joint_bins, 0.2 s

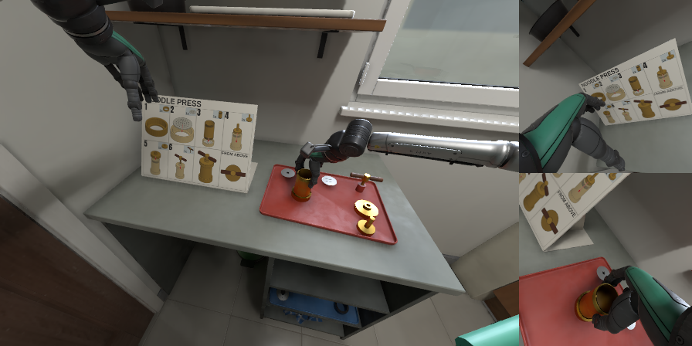R joints 124 69 -122 112 -112 50 -133, 548 -269 86, 0 1 -100, 100 10 0, 53, tips 15 13 124, 24 80 125, 6 81 126, -10 40 66, -22 39 60. L joints 104 35 -60 90 63 -98 46, 589 138 318, 0 0 -100, -100 0 0, 96, tips 15 12 123, 21 -106 124, 4 -106 125, -13 -107 122, -28 -104 102. Torso joints 210. Base. Camera 162 -19 449, 75 -18 -63, -21 -98 4

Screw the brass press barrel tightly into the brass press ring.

127 123 129 131 114 142 161 98 128 131 128 128 129 128 128 127 128 128 128 128 128 128 128 128 128 128 128 128 128 128 255 128 128 128 128 128 128 128 128 128 128 128 128 128 128 128 128 128 128 128
